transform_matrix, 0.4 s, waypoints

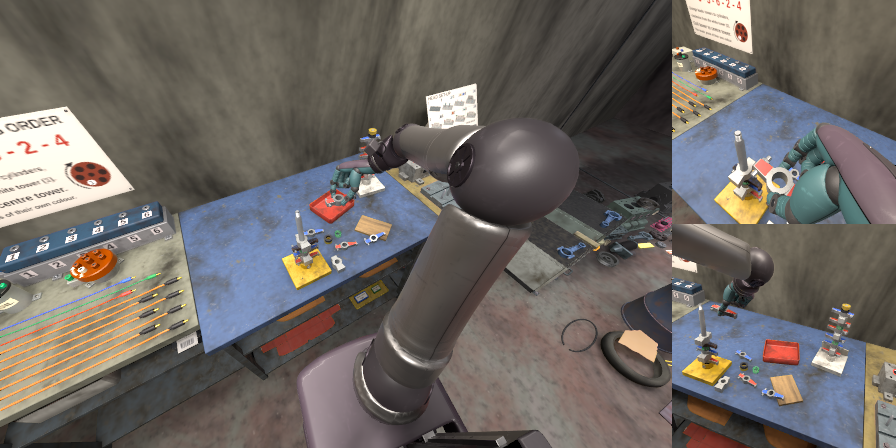R 489 -49 1182, -22 45 -86, 90 43 0, 13, tips 15 27 124, 15 64 125, 7 45 62, -10 43 56, -22 42 51. Base. Head -19 48. Camera 16 127 1638, 63 -22 -75, -33 -94 0
matrix: -0.371 0.903 -0.218 0.489 0.781 0.430 0.453 -0.049 0.503 -0.002 -0.865 1.182; gripper: 0.013; thumb: 0.015 0.027 0.124; index: 0.015 0.064 0.125; middle: 0.007 0.045 0.062; ring: -0.010 0.043 0.056; little: -0.022 0.042 0.051
base: 0.000 0.000 0.000
head: -0.340 0.843

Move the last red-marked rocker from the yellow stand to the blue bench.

matrix: -0.292 0.941 -0.171 0.476 0.816 0.338 0.468 -0.103 0.499 -0.003 -0.867 1.016; gripper: 0.000; thumb: 0.018 0.049 0.117; index: 0.019 0.043 0.117; ring: -0.010 0.042 0.056; little: -0.021 0.041 0.051
head: -0.338 0.843
